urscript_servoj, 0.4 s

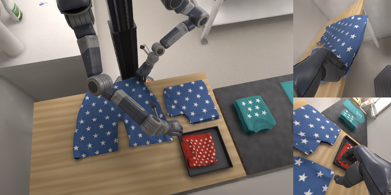R joints 0 58 -47 40 69 -67 -58, 593 44 950, 0 -1 -100, 18 98 0, 42, tips 15 19 124, 21 75 125, 4 75 125, -12 76 121, -28 77 109. L joints -86 -43 9 109 -22 -22 36, 181 17 828, 8 -15 -98, -46 87 -17, 0, tips 15 -42 124, 22 -52 126, 4 -48 126, -13 -47 122, -28 -49 110. Torso joints 701. Base. Camera 746 -157 1852, -37 15 -92, 34 94 1
servoj([-0.0024, 1.0128, -0.8177, 0.7067, 1.2006, -1.1643, -1.0174]) # right
rq_move(145) # right
set_thumb([0.015, 0.019, 0.124]) # right
set_index([0.021, 0.075, 0.125]) # right
set_middle([0.004, 0.075, 0.125]) # right
set_ring([-0.012, 0.076, 0.121]) # right
set_little([-0.028, 0.077, 0.109]) # right
servoj([-1.4955, -0.7536, 0.1549, 1.8989, -0.3770, -0.3913, 0.6306]) # left
rq_move(255) # left
set_thumb([0.015, -0.042, 0.124]) # left
set_index([0.022, -0.052, 0.126]) # left
set_middle([0.004, -0.048, 0.126]) # left
set_ring([-0.013, -0.047, 0.122]) # left
set_little([-0.028, -0.049, 0.110]) # left
set_torso([0.701])
set_base([0.000, 0.000, 0.0000])

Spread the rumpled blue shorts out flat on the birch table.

servoj([0.0021, 1.0184, -0.8209, 0.7181, 1.2010, -1.1732, -1.0066]) # right
set_thumb([0.015, 0.018, 0.124]) # right
set_index([0.021, 0.076, 0.125]) # right
set_middle([0.004, 0.076, 0.126]) # right
servoj([-1.5515, -0.8083, 0.1818, 2.0498, -0.3202, -0.4993, 0.6108]) # left
rq_move(253) # left
set_thumb([0.021, -0.081, 0.100]) # left
set_index([0.018, -0.026, 0.113]) # left
set_middle([0.005, -0.035, 0.118]) # left
set_ring([-0.013, -0.048, 0.121]) # left
set_little([-0.027, -0.050, 0.110]) # left
set_torso([0.661])
